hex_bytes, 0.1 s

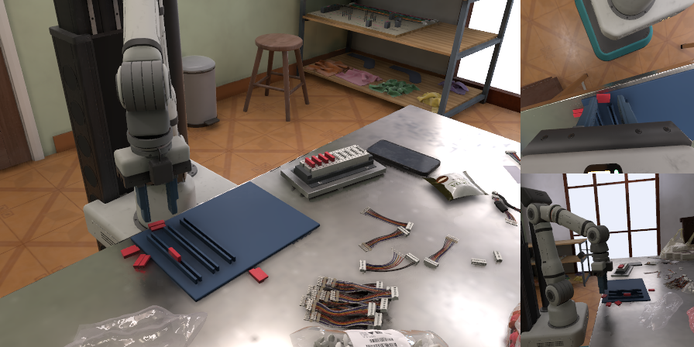R -168 482 660, 0 100 -1, 86 1 51, 37. Camera 1271, 1 52 85, 100 -1 0

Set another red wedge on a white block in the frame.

8057F682F7FE81481AAA5
